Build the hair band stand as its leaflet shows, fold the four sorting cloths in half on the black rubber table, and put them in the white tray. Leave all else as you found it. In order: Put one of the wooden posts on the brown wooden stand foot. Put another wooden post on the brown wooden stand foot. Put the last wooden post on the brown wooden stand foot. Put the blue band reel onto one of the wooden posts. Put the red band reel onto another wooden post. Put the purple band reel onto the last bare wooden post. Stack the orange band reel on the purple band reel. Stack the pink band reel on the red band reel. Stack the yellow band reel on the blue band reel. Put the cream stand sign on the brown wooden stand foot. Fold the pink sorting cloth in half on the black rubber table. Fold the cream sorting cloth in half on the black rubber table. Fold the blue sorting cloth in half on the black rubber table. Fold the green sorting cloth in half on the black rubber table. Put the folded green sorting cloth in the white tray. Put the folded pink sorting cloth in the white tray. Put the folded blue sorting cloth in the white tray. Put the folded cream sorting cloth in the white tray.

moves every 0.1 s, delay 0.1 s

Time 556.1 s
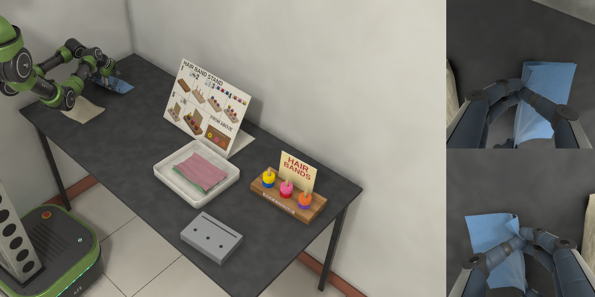C543 R362847725503600504440505420000t500495642i512506645m488506644e334788623 L337847743502600505555495584000t500505643i512494645m488494645e265797664

R505469499500499500500 L504470499
R506467500 L505468499
R506466499 L505467499
R506466499500499500500 L505466499
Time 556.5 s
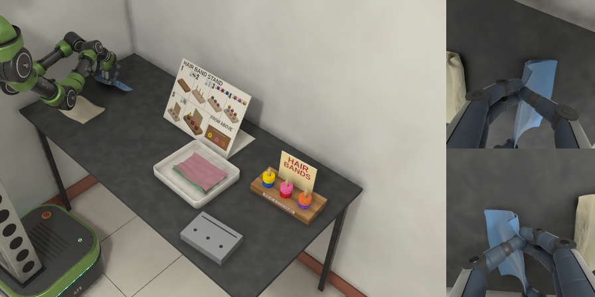C543 R364838725503600504440505420000t500495642i512506645m488506644e335788624 L338838743503600505554495584000t500505643i512494645m488494645e266796665

R506467498 L505467498
R506468496500499500500 L505468496
R506470490 L506470491
R506473484 L506473485500501500500
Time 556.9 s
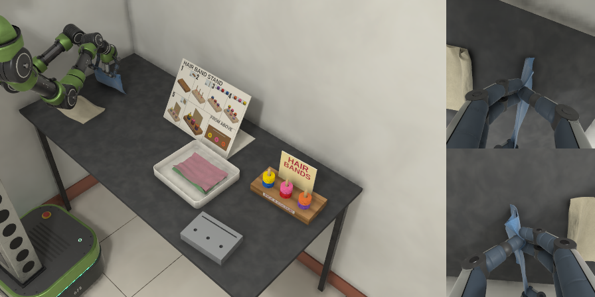C543 R366828725503600504441505419000t500495642i512506645m488506644e336787624 L340828742503600505554495584000t500505643i512494645m488494645e269795666

R505477477 L506476479
R505479473 L505479474500502500500
R505481470500501500500 L506480471500503500500
R506480469 L506480470
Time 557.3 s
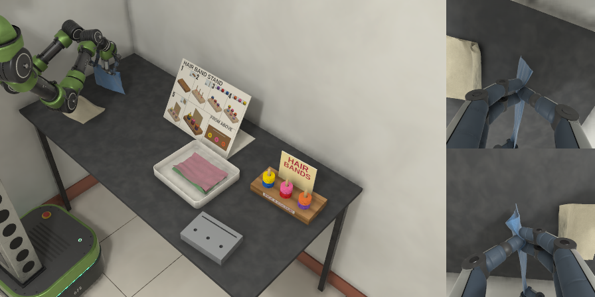C543 R367821718503600504441505419000t500495642i512506645m488506644e336789621 L342821736503600505555494583000t500505643i512494645m488494645e270795665

R506481468 L506480470500503501500
R506481468 L506481469
R505481468499501500500 L506481469500503500500
R505481468 L506481469499503500500
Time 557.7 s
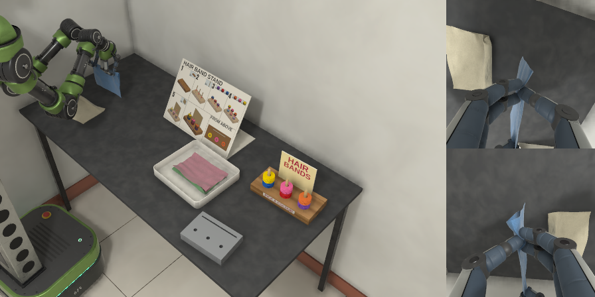C543 R369815709503600504441505420000t500495642i512506645m488506644e337793615 L344815727502600505557495582000t500505643i512494645m488494645e271796662

R504483471 L505483472
R503486477 L504486479500502500500
R502491485 L502491486
L501495492
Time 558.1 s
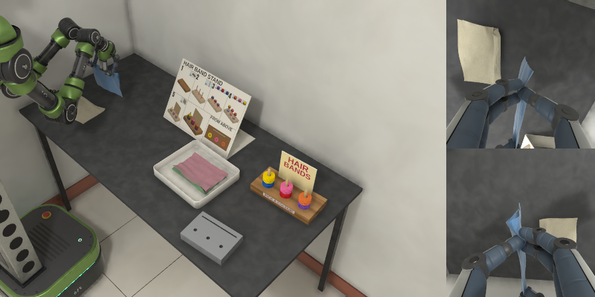C543 R371810700503600504440505420000t500495642i512506645m488506644e337795611 L346810719503600505560495580000t500505643i512494645m488494645e271796659

hold
hold
hold
hold
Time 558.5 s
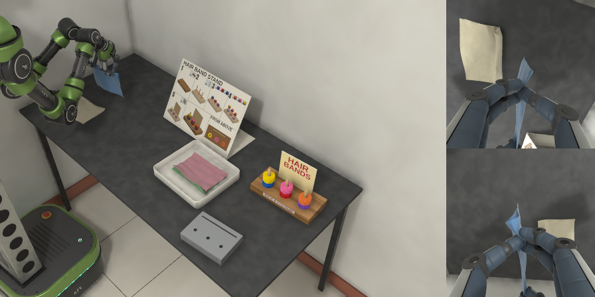C543 R371809699503600503440504420000t500495642i512506645m488506644e337796610 L346809718503600505560495580000t500505643i512494645m488494645e272796659

hold
hold
hold
hold
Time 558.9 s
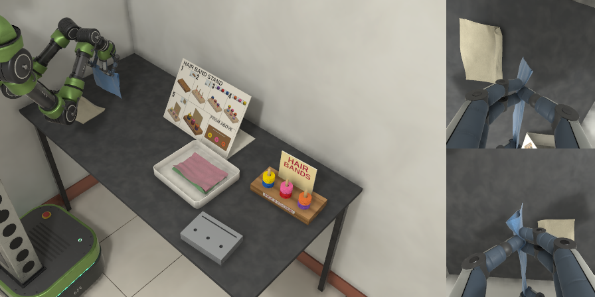C543 R371809699503600503440504420000t500495642i512506645m488506644e337796610 L346809718503600505560495580000t500505643i512494645m488494645e272796659

hold
hold
hold
hold
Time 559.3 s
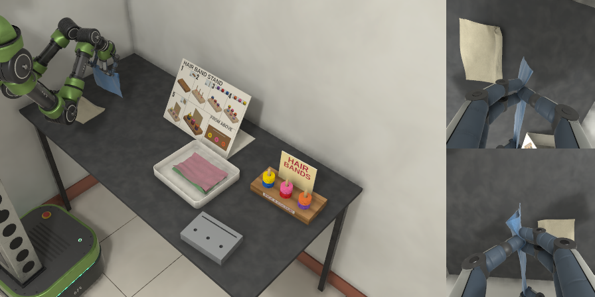C543 R371809699503600503440504420000t500495642i512506645m488506644e337796610 L346809718503600505560495580000t500505643i512494645m488494645e272796659

hold
hold
hold
hold
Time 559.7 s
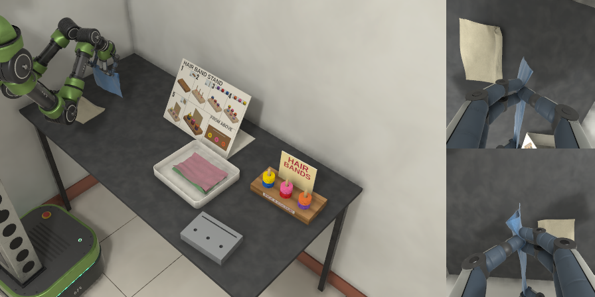C543 R371809699503600503440504420000t500495642i512506645m488506644e337796610 L346809718503600505560495580000t500505643i512494645m488494645e272796659

hold
hold
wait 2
B500499500
B500495500
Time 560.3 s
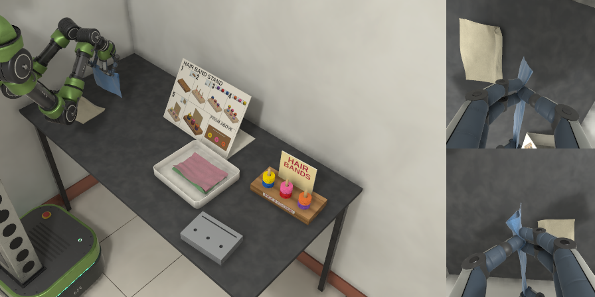C543 R371809699503600503440504420000t500495642i512506645m488506644e337796610 L346809718503600505560495580000t500505643i512494645m488494645e272796659

B500488499
B500480498
B500473497
B501466496
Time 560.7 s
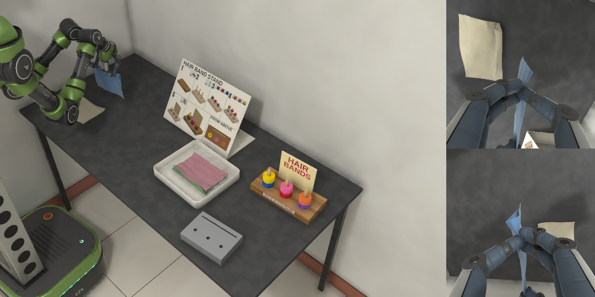C543 R374809697503600503440504420000t500495642i512506645m488506644e341796608 L350809715503600504560495580000t500505643i512494645m488494645e275796656

B501460496
B501453495
B500448495
B500443494
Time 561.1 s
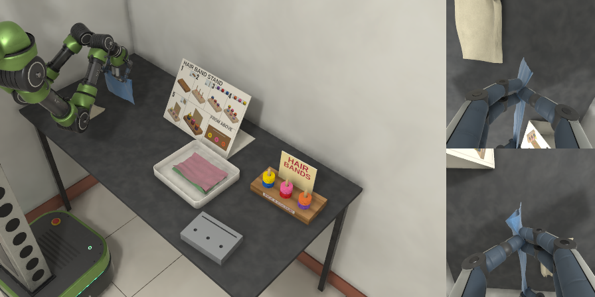C543 R390809685503600503439504421000t500495642i512506645m488506644e355796597 L365809704503600505561495579000t500505643i512494645m488494645e290796646

B501439494
B501435493
B501432493
B500430493
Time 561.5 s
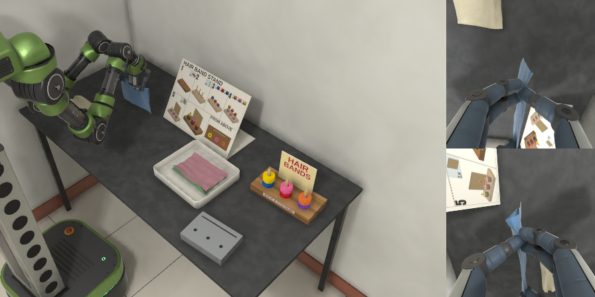C543 R412809667503600503437504422000t500495642i512506645m488506644e375796580 L388809687503600505563495578000t500505643i512494645m488494645e312796630

R500499498 B501428493
B501427493
B501428493
B500429493
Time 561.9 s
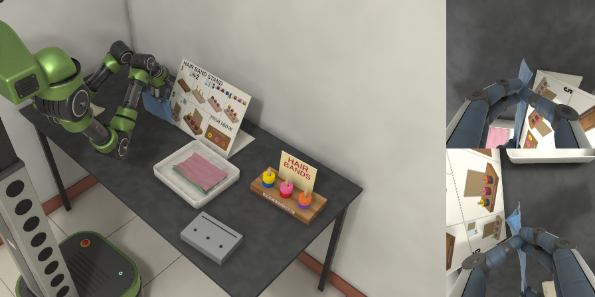C543 R438809646503600503436504423000t500495642i512506645m488506644e400796559 L415809666503600505564495577000t500505643i512494645m488494645e337796611

B500431492
B501433493
B501436494
B501440494
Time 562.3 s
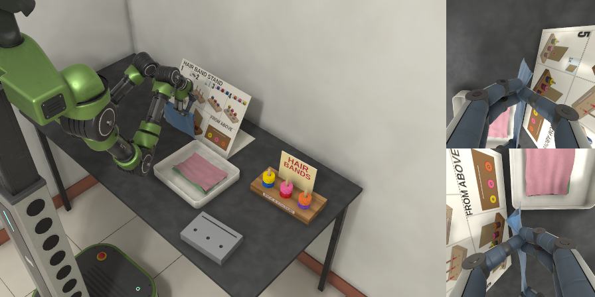C543 R464809624503600503434504425000t500495642i512506645m488506644e423796538 L441809644503600505566495575000t500505643i512494645m488494645e362796591

B500445494
B500450495
B500456496
B501462496
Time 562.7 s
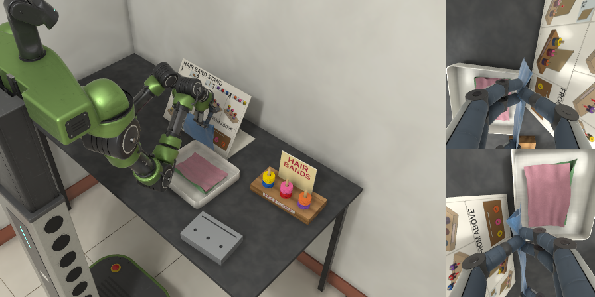C543 R484809606503600503433504426000t500495642i512506645m488506644e442796521 L461809627503600505567495574000t500505643i512494645m488494645e381796575

B501469496
B500476497
B500483499
B500491500
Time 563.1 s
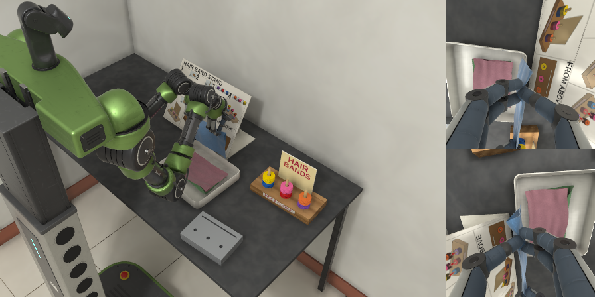C543 R496809596503600503432504427000t500495642i512506645m488506644e452796511 L473809617503600505568495573000t500505643i512494645m488494645e392796566

hold
hold
hold
hold
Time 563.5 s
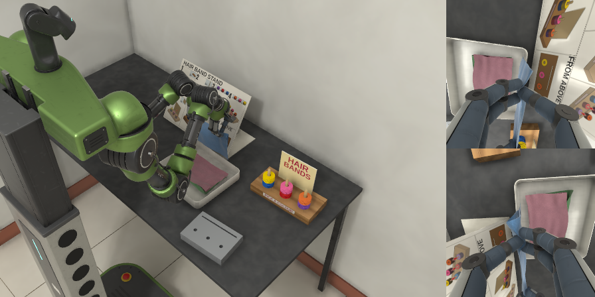C543 R497809594503600503432504427000t500495642i512506645m488506644e454796510 L474809615503600504568495573000t500505643i512494645m488494645e394796564

hold
hold
hold
hold
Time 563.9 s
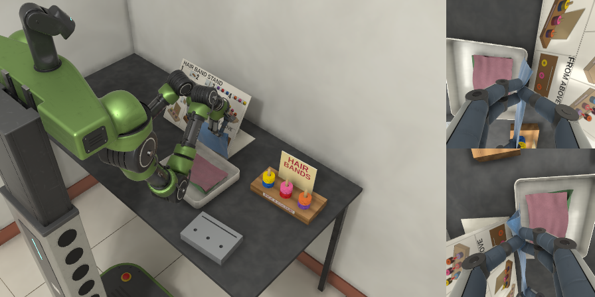C543 R497809594503600503432504427000t500495642i512506645m488506644e454796510 L474809616503600504568495573000t500505643i512494645m488494645e394796565

hold
hold
hold
R499502497 L499502497
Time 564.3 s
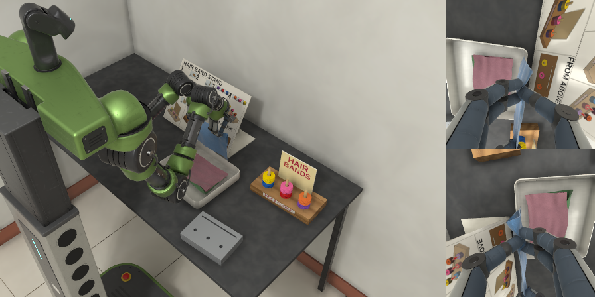C543 R497809594503600503432504427000t500495642i512506645m488506644e454796510 L474809616503600504568495573000t500505643i512494645m488494645e394796565

R499506495 L499506495
R498513490501500499500 L498513491
R497520486 L497520487500500499500
R496524484501500499500 L496524483
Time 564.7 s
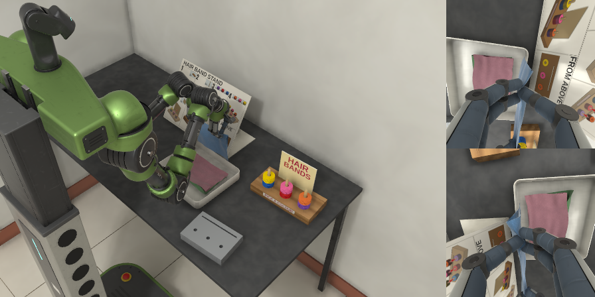C543 R497811593503600503432505427000t500495642i512506645m488506644e453796508 L474811615503600504568494573000t500505643i512494645m488494645e393797564

R496525483502500499500 L495526482501501498500
R495525484502500498500 L494525483502501498500
R493524485503500498500 L493524485502501497500
R491522486503500497500 L492522486503500497500
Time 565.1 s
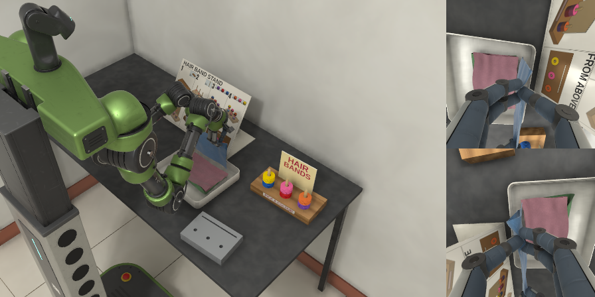C543 R496819589504600505432507427000t500495642i512506645m488506644e450800501 L473819610505600505568493573000t500505643i512494645m488494645e387800560

R490519486503500497500 L490520487503500497500
R488517486504500496500 L489517486504500497500
R487516485504500496500 L487516485504500496500
R485515483505500496500 L485515483504500496500
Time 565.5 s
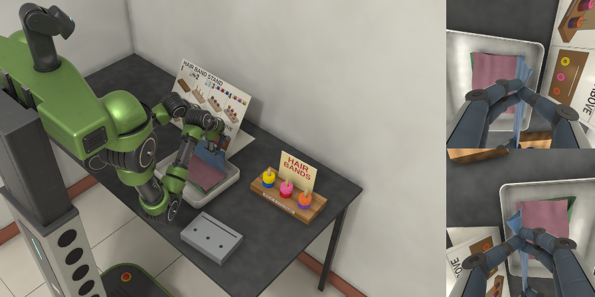C543 R493825584508599508432511427000t500495642i512506645m488506644e446803493 L470825606508599508568489572000t500505643i512494645m488494645e380803555

R484514481504500496500 L483514482504500496500
R484513481504500496500 L483513482505500496500
R484513482504500496500 L484513482505500496500
R485514483504500496500 L485514483504500496500
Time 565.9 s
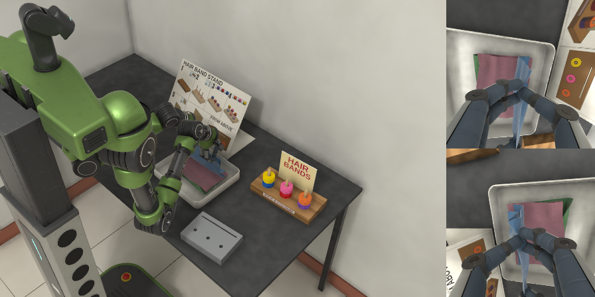C543 R488830579512598513433518428000t500495642i512506645m488506644e442805483 L466830600512598513567482572000t500505643i512494645m488494645e371805550

R485515484504500497500 L486515484503500496500
R487516484503500497500 L487516484503500497500
R487517485503500498500 L487517485503500497500
R488518486503500498500 L487517486
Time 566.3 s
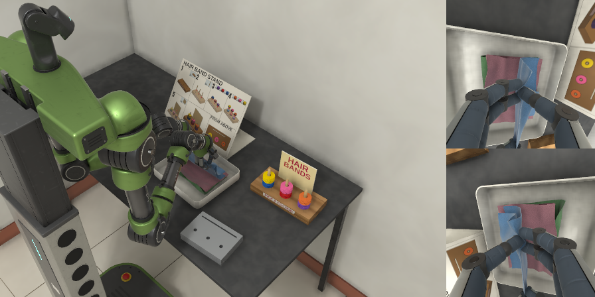C543 R484834574516597517434523429000t500495642i512506645m488506644e438806473 L462835596516597517566477571000t500505643i512494645m488494645e362806546

R488518487503500498500 L488517487502500498500
R488518487502500498500 L488517487502500498500
R488518487502500498500 L488518487503500498500
R489518487502500497500 L489518487
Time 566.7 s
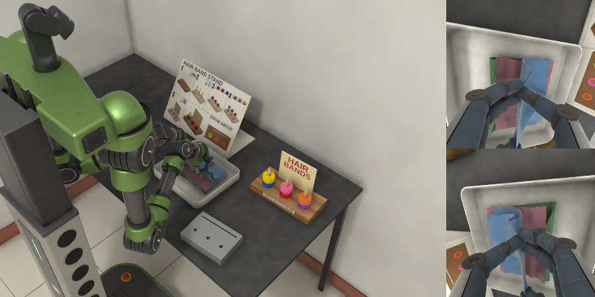C543 R481840570518596520434527429000t500495642i512506645m488506644e436806465 L458840592518596519566473570000t500505643i512494645m488494645e355806544

R489518487502500497500 L489518487502500498500
R488517487503500498500 L489518487502500497500
R489517487503500498500 L489518488502500497500
R491514489 L490514490502500498500
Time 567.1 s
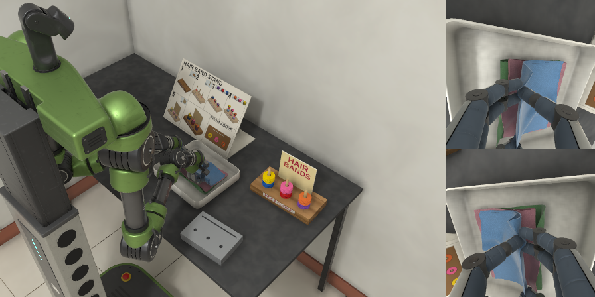C543 R477846567521595522435530430000t500495642i512506645m488506644e434806459 L455846588520595522565470570000t500505643i512494645m488494645e349806543

R493510492 L493510492
hold
R498503497
R499501499 L499501499
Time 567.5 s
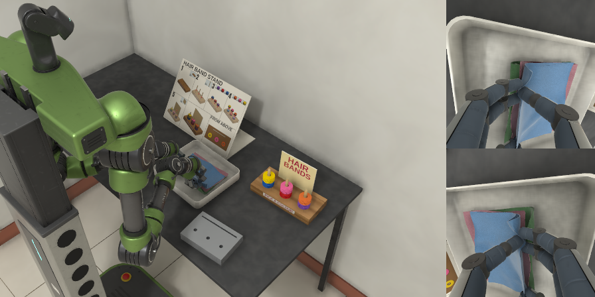C543 R475850564522595524436532431000t500495642i512506645m488506644e434805454 L452850585522595523565468569000t500505643i512494645m488494645e344806542

L499500499
hold
hold
hold
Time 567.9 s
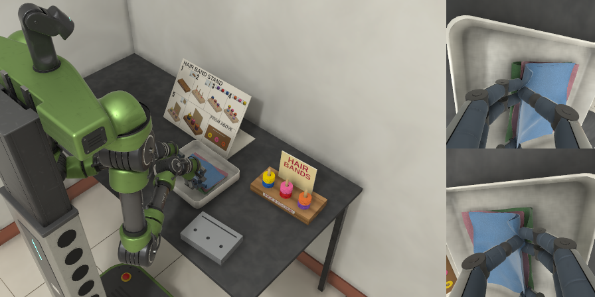C543 R475850564522595523435532431000t500495642i512506645m488506644e434805454 L452850585522595524565468569000t500505643i512494645m488494645e344806542

R498500498501500499500 L498500498501500499500
R497501496502500498500 L497501497502500498500
R496501495503500497500 L496501495503500497500
R495500495503500497500 L495501494503500497500
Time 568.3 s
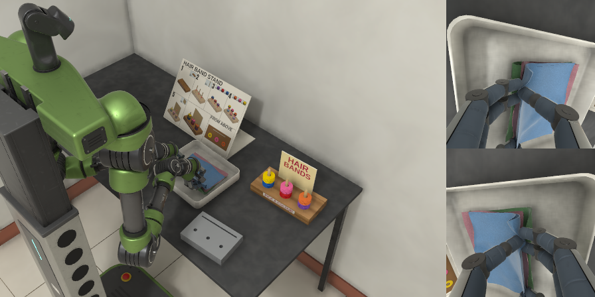C543 R475850563523594524436533431000t500495642i512506645m488506644e434805453 L452850585523594525564466569000t500505643i512494645m488494645e343806542

R495499494501500499500t500507497i500494498m500494498 L495499494501500499500t500492496i500507497m500507497
R495498494499500501500t500498501i500502500m500502500 L495498495499500501500t500502501i500498500m500499500
R496496495498500502500t500491503i500507502m500507502 L496496495498500502500t500509502i500493501m500493501
R496495495497500503500t500489503i500509502m500509502 L496495495497500503500t500510503i500492502m500492502
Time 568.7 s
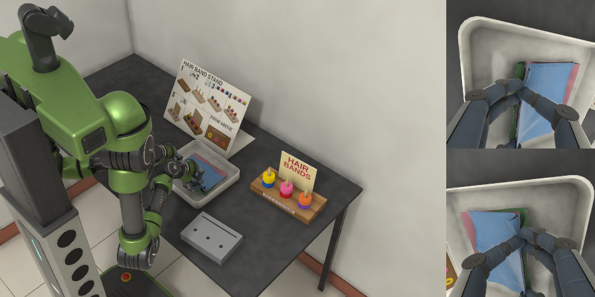C543 R473850562524594525436535431000t500494643i512507645m488507645e434805451 L451850583524594525564465568000t500506643i512493645m488493645e341805542

R496494496497500503500t500489503i500509502m500509502 L496494495497500503500t500511502i500491501m500490501
R496494496496500503500t500494501m500505501 L496494496496500503500t500506501m500494501
R496494496496500503500t500496500i500505500m500504500 L496494496496500503500t500505500i500495500m500495500
R496493496496500503500t500497500m500503500 L497493496496500503500t500504500i500496500m500496500
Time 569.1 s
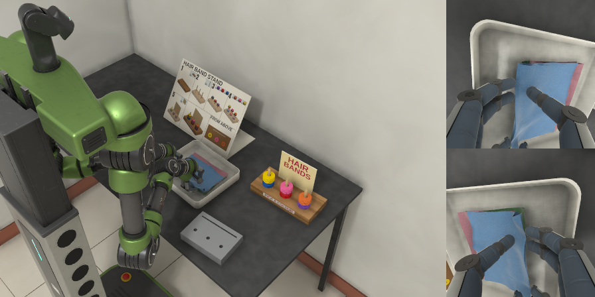C543 R472849561521595522435530430016t500482646i512516647m488516647e434805451 L449849582521595522565470570016t500517645i512484646m488484647e341805542

R497493496497500504500t500496500i500504500m500505500 L497493496496500504500t500504500i500496500m500496500
R497492497496500504500i500504500 L497492497496500504500t500504500i500496500m500496500
R498491498496500504500t500496500i500504500m500504500 L498491498496500505500t500503500i500496500m500496500
R499489500494500505500m500503500 L500489500495500505500t500503500
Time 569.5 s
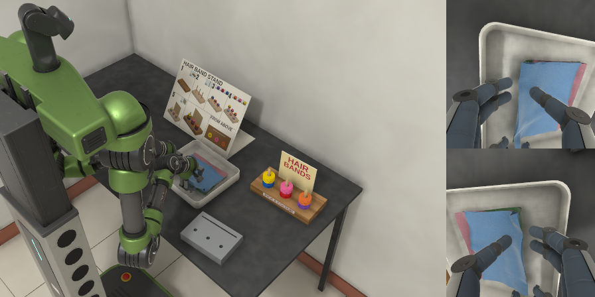C543 R471847559517597518434525429025t500479646i512520647m488521647e434805452 L449847581517597518566475571025t500522645i512480646m488480647e343805542

R502486502493500506500 L502486503493500506500
R505482506492500507500 L505482505492500507500t500501500
R509481510492500507500 L508481510492500507500
R513482514492500507500 L513482514493500507500
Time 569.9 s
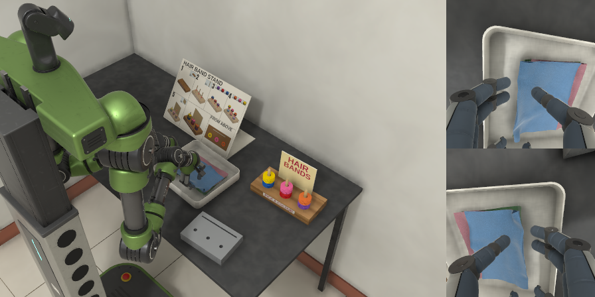C543 R472842560511599511433515428029t500476646i512522647m488523647e434806458 L449842581511599511567485572029t500524645i512477646m488477647e348806543

R516484518493500507500 L516484519493500507500
R518486520493500506500 L518486521494500506500
R517488519495500505500 L517488520495500505500
R514490516496500504500 L514490516496500504500
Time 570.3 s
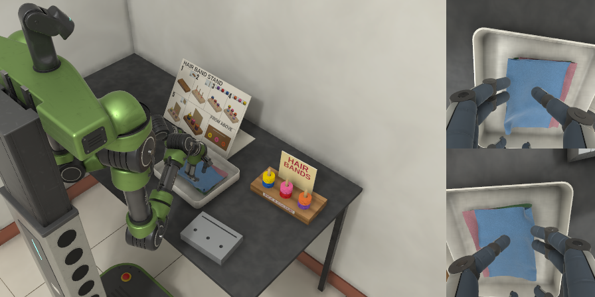C543 R477838566503600503432505427029t500476646i512522647m488523647e437806470 L454838587503600504568495573029t500524645i512477646m488477647e360806546

R509494510
L504496505
R501498501
hold
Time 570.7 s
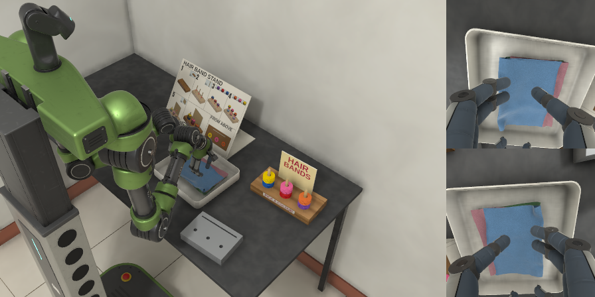C543 R480836569500600500432501427029t500476646i512522647m488523647e440806478 L457836590501600501568499573029t500524645i512477646m488477647e367806548

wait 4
R499500500
hold
hold
hold
B500502500
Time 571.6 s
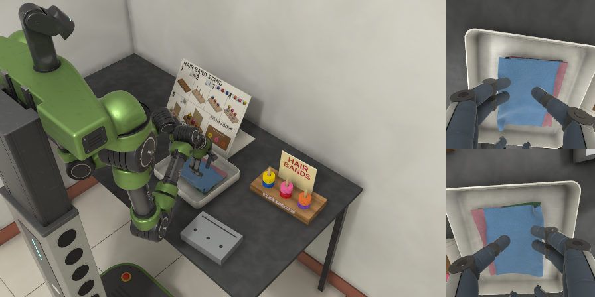C543 R480836569500600500432501427029t500476646i512522647m488523647e440806478 L457836590501600501568499573029t500524645i512477646m488477647e367806549

B500507501
B500514502
B500522503
B499530503
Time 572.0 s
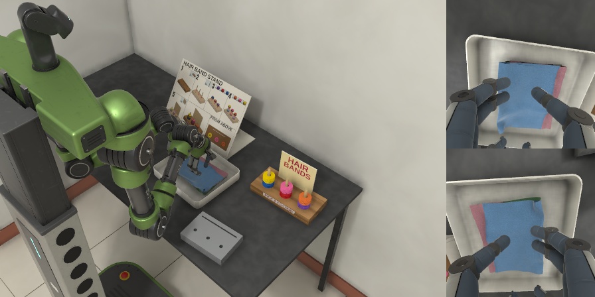C543 R477836572500600501432501427029t500476646i512522647m488523647e438806480 L454836593500600501568499573029t500524645i512477646m488477647e365806550

B499537504
B499543505
R498499500 B500548506
B499554507
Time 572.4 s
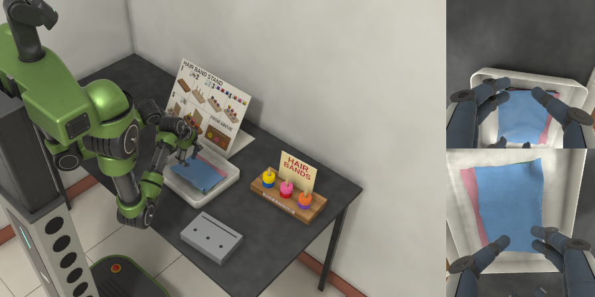C543 R463836584500600501433501426029t500476646i512522647m488523647e427806491 L440836605501600501567499574029t500524645i512477646m488477647e353806560

B499559508
B499563508
B499566508
B498569509
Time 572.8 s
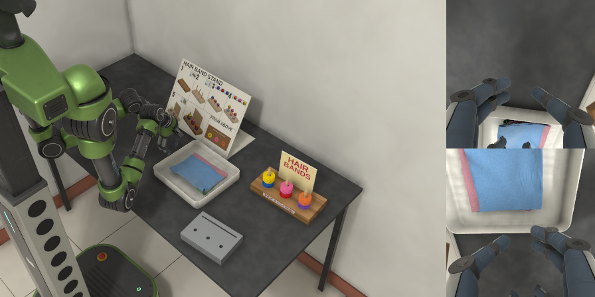C543 R442836603500600501435501424029t500476646i512522647m488523647e409806509 L419836624500600501565499576029t500524645i512477646m488477647e333806576

B498572509
L499499499 B499573509
B499573509
B499572509
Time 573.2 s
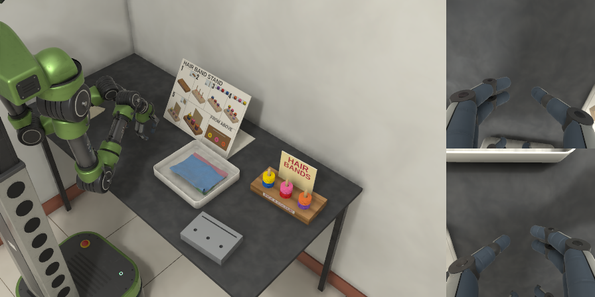C543 R416836625500600501437501423029t500476646i512522647m488523647e385806529 L392836645501600501563499578029t500524645i512477646m488477647e308806595

B499571509
B499569509
B498566508
B498562508
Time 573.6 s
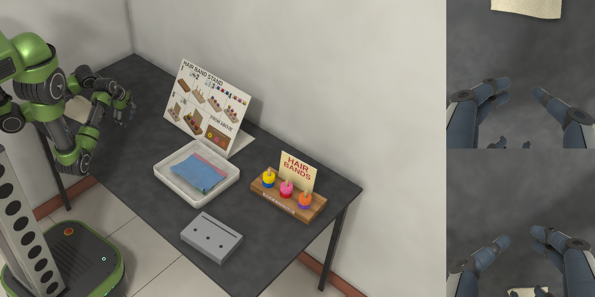C543 R390836647500600500439501421029t500476646i512522647m488523647e362806550 L365836665501600501561499579029t500524645i512477646m488477647e283806613

B499558507
B499553507
B499548506
B499542505
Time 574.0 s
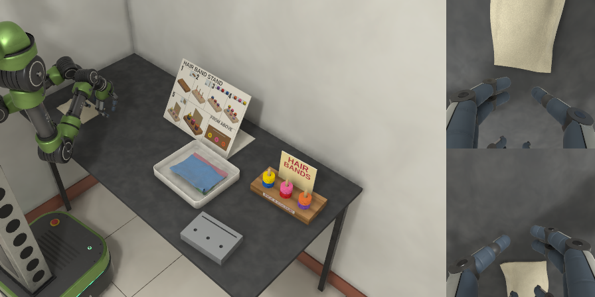C543 R368836663500600500440501420029t500476646i512522647m488523647e342806566 L343836681501600501559499580029t500524645i512477646m488477647e261806628

B500535504
B500528504
B500520503
R501500498 B500513502
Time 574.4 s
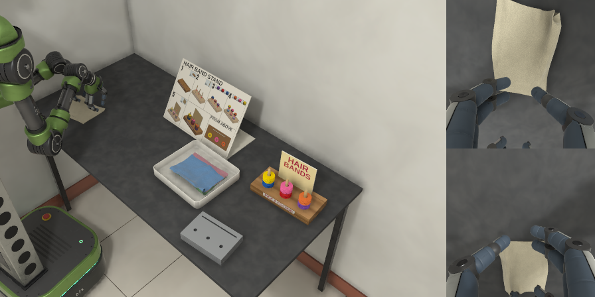C543 R355836672501600500441501419029t500476646i512522647m488523647e329806576 L330836690501600501558499581029t500524645i512477646m488477647e248806637

hold
hold
hold
R499501503 L499501503 B500500500
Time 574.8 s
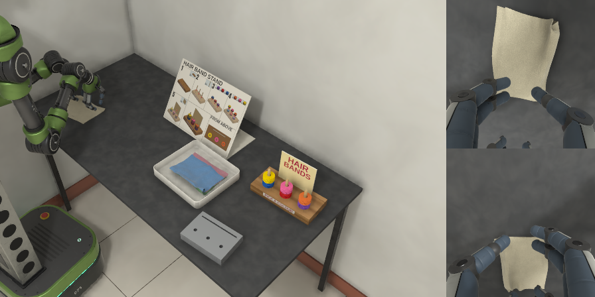C543 R354836673500600500442501419029t500476646i512522647m488523647e326806578 L329836691501600501558499581029t500524645i512477646m488477647e245806638

R495502510 L495503509t500499500m500501500
R491505521 L491506520500499500500m500501500
R487508531t500501500m500499500 L487509530
R485511537 L485511537500498500500i500501500
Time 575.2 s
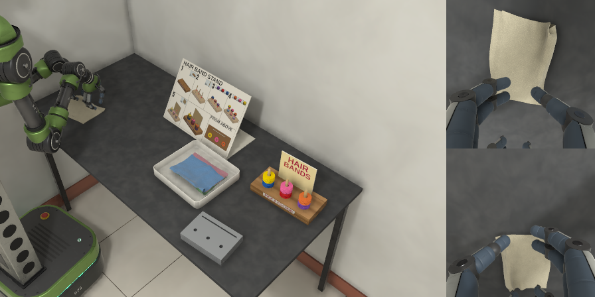C543 R352837677500600500442501419029t500476646i512522647m488523647e327806580 L327837695500600501558499582028t500523645i512477646m488478647e245806639

R484512540i500499500 L484512540500498500500
R483512541 L484512540500498500500
R483512540 L484512539500498500500
R486509533500499500500 L487510532
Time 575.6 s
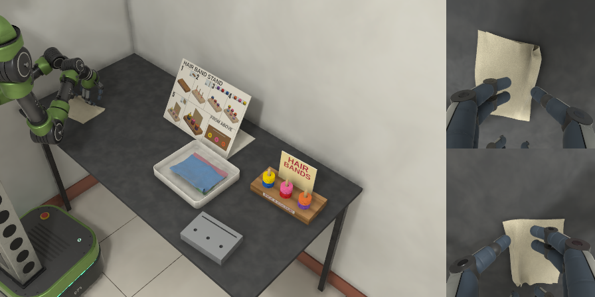C543 R347841690500600500442500419028t500477646i512522647m488522647e327804590 L323841707500600500556500583028t500523645i512478646m488478647e246805641

R490507523 L490507524
R494503513
hold
hold
